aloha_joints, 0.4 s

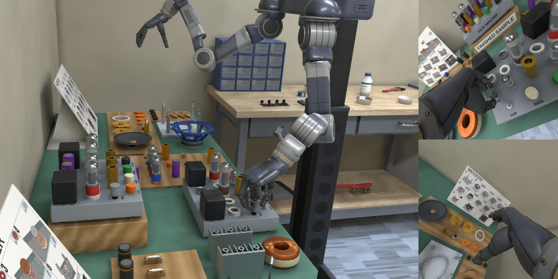R joints 11 63 23 89 -4 -115 -32, 540 -376 375, 0 0 -100, 100 0 0, 96, tips 15 -12 123, 21 106 124, 4 106 125, -13 107 122, -28 104 102. L joints 82 25 -28 78 41 -78 -53, 377 542 76, -1 0 -100, -100 -2 1, 27, tips 16 -26 124, 23 -67 125, 6 -67 125, -10 -41 58, -22 -40 53. Torso joints 694. Base. Camera 774 1481 595, -25 -91 -33, -97 25 6
[1.428, 0.442, -0.492, 1.370, 0.717, -1.366, -0.921, 0.28, 0.016, -0.026, 0.124, 0.023, -0.067, 0.125, 0.006, -0.067, 0.125, -0.010, -0.041, 0.058, -0.022, -0.040, 0.053, 0.192, 1.093, 0.410, 1.549, -0.078, -2.011, -0.555, 1.00, 0.015, -0.012, 0.123, 0.021, 0.106, 0.124, 0.004, 0.106, 0.125, -0.013, 0.107, 0.122, -0.028, 0.104, 0.102, 0.694, 0.000, 0.000, 0.000]

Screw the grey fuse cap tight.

[1.194, 0.231, -0.387, 1.606, 0.029, -1.180, 0.097, 0.29, 0.015, -0.026, 0.124, 0.024, -0.068, 0.125, 0.006, -0.068, 0.126, -0.010, -0.040, 0.064, -0.022, -0.040, 0.057, 0.191, 1.091, 0.410, 1.550, -0.078, -2.011, -0.555, 1.00, 0.015, -0.012, 0.123, 0.021, 0.106, 0.124, 0.004, 0.106, 0.125, -0.013, 0.107, 0.122, -0.028, 0.104, 0.102, 0.695, 0.000, 0.000, 0.000]
